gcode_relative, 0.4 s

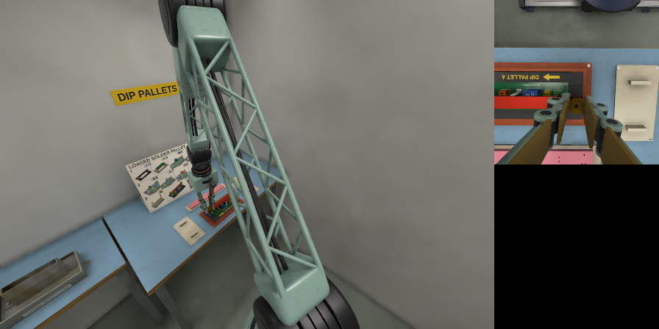R 621 -204 87, 0 0 -100, 13 99 0, 24. Base. Camera 38 143 804, 55 -62 -56, -75 -66 0

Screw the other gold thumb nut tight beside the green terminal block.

G91 G1 X-0.1 Y0.3 Z-0.1 A0.0 B-0.1 C2.3 S39.1
